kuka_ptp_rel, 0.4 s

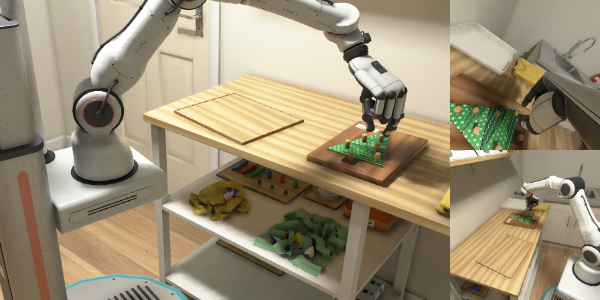R joints 24 32 77 -57 64 59, 669 -388 116, 0 -1 -100, 14 -99 1, 9, tips 21 45 176, 22 89 178, 9 61 105, -14 57 94, -30 55 84. Torso joints 430. Camera -398 -1090 639, 55 71 -44, 79 -61 1

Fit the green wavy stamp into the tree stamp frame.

PTP_REL {A1 1.07, A2 -2.79, A3 -1.37, A4 0.85, A5 3.26, A6 -5.09}
GRIP(9.0)
